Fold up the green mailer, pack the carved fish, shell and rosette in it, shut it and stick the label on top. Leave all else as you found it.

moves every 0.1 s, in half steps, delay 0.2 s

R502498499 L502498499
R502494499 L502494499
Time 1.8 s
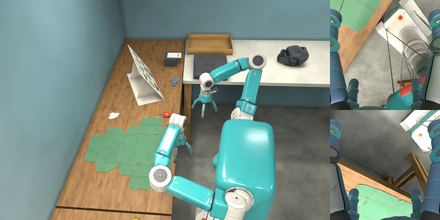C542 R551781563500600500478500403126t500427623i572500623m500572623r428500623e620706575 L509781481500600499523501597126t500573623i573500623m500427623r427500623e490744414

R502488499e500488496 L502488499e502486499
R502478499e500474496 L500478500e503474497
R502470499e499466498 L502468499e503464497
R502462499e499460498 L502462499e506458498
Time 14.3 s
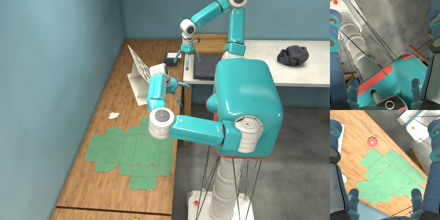C542 R526716595500600500494500400126t500427623i572500623m500572623r428500623e591637614 L508717525540582542458476588126t500573623i573500623m500427623r427500623e494681431

L481468553527444435500e497532477
L461464551527438430500e495540478
L439462547524434427500e498540479
L420468536522432424500e500544478
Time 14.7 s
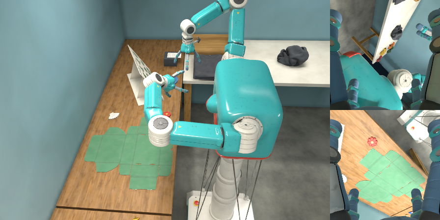C542 R526716595500600500494500400126t500427623i572500623m500572623r428500623e591637614 L504710538546547575417492556126t500573623i573500623m500427623r427500623e493688427

L399480523522430422500e501540476
L380494509521428420500e503538475
L366514491518426419500
L358534472516424420500
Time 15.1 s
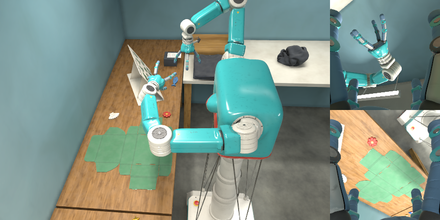C542 R526716595500600500494500400126t500427623i572500623m500572623r428500623e591637614 L482706544516513598410542509126t500573623i573500623m500427623r427500623e493697422

L359554453514424420500
L365570435514424425500
L375582418512424430500
L391594405508426436500
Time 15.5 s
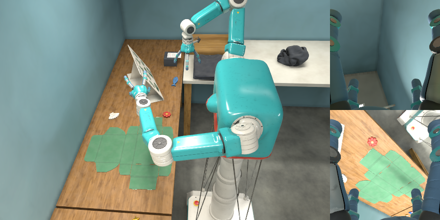C542 R526716595500600500494500400126t500427623i572500623m500572623r428500623e591637614 L449717534464508593456586475126t500573623i573500623m500427623r427500623e494705417

L409600395503430440500
L428602389501432445500
L448598385499436451500
L468596388496440454500
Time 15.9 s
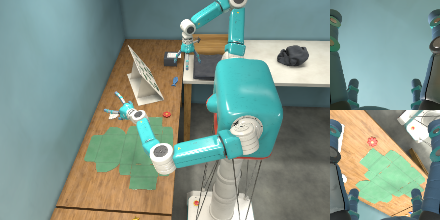C542 R526716595500600500494500400126t500427623i572500623m500572623r428500623e591637614 L427740511428530563515595471126t500573623i573500623m500427623r427500623e496711412

L484588394493444457500e507514486
L499580403493450462500e505508487
L509572412492458466500e505508487
L514560425493464473500e506510489
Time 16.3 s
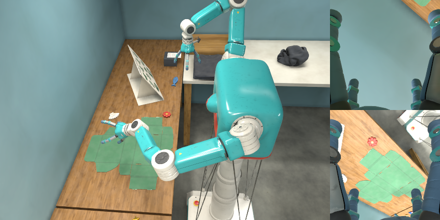C542 R526716595500600500494500400126t500427623i572500623m500572623r428500623e591637614 L423761486423557528555582483126t500573623i573500623m500427623r427500623e498714409

L517546437493468477500e504508494
L516536450494476481500e503504492
L513524464495482487500
L510514476497488493500
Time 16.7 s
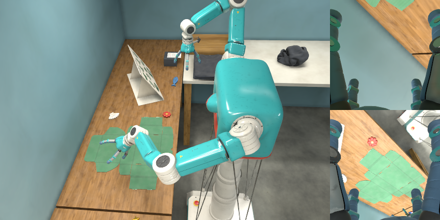C542 R526716595500600500494500400126t500427623i572500623m500572623r428500623e591636614 L426773471431572507571570495126t500573623i573500623m500427623r427500623e499716406

L507506491498496496500
hold
L500496500500500500500
hold
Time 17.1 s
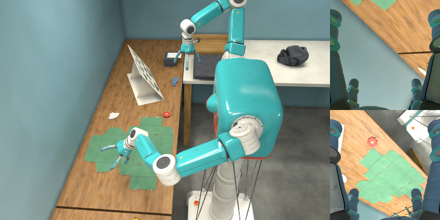C542 R526716595500600500494500400126t500427623i572500623m500572623r428500623e591636614 L428776467433574503574567497126t500573623i573500623m500427623r427500623e499717406

hold
hold
L503496501
L503494501
hold
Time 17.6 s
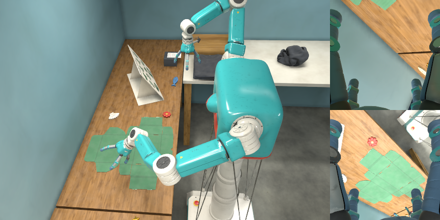C542 R526716595500600500494500400126t500427623i572500623m500572623r428500623e591636614 L428776468433574503574567497126t500573623i573500623m500427623r427500623e499717406

hold
L502496499
hold
hold
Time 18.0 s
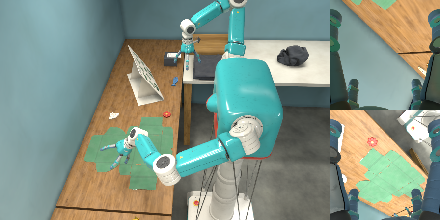C542 R526716595500600500494500400126t500427623i572500623m500572623r428500623e591636614 L428775468433574503574567497126t500573623i573500623m500427623r427500623e499716406

R499498498498500501500
R491498493492502506500
R479500487482502510500
R468498481474504515500e498522522
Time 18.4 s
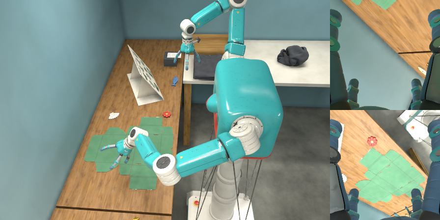C542 R524716594499600497494497400126t500427623i572500623m500572623r428500623e591637615 L428775468433574503574567497126t500573623i573500623m500427623r427500623e499716406

R455496475467506520500e500526526
R443490472461508525500e497538534
R431484470454512530500e494548542
R419478473447516535500e491556545
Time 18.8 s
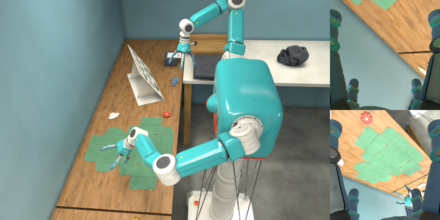C542 R514715589484595473492472404126t500427623i572500623m500572623r428500623e590644621 L428775467433574503574567497126t500573623i573500623m500427623r427500623e499716406

R409470479444518536500
R400466488442522537500
R392464500442530537500
R386468513443536535500
